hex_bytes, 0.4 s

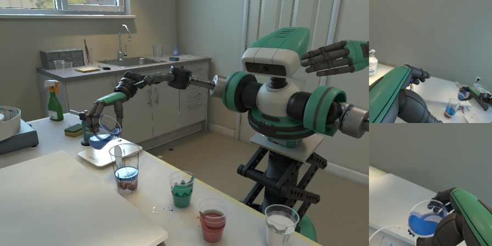R -243 326 812, -5 86 -50, -67 -40 -63, 58, tips 16 10 124, 21 82 125, 4 83 126, -13 80 122, -27 79 109. L 319 103 719, -81 41 42, 54 24 80, 96, tips 15 12 123, 21 -106 124, 4 -106 125, -13 -107 122, -28 -104 102. Camera 535, 0 35 94, 100 0 0

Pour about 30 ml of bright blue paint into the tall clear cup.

7F17E97E880A8028158BF800800800800800800800800800800800800800800800800800800800800800000800800800800800800800800800800800800800800800
